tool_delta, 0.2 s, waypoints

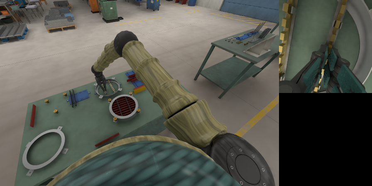R -355 751 707, 0 100 -1, -87 -1 -49, 6. Base. Camera 776, 0 76 65, 100 0 0

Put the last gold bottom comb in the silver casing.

R501500500500500500515 B500500500
